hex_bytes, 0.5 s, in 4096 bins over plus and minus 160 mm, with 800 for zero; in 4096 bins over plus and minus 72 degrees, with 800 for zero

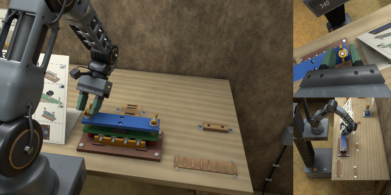R -171 535 642, -26 76 -60, -92 -1 39, 40. Base. Camera 1522, 2 60 80, 100 -3 0

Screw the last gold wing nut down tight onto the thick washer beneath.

7E87FA82780B61A80693C800800800
